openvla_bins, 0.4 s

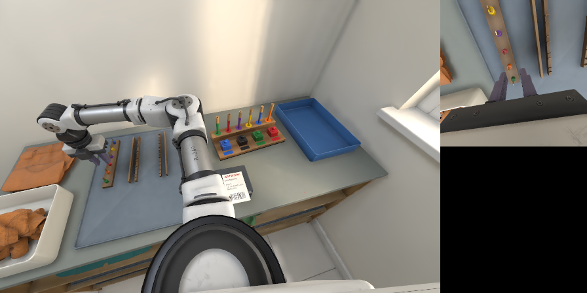R -453 57 647, 0 60 80, 98 -16 12, 27. Base. Camera 1458, 0 -63 -78

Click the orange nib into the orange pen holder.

120 139 135 125 125 124 63 128 128 128
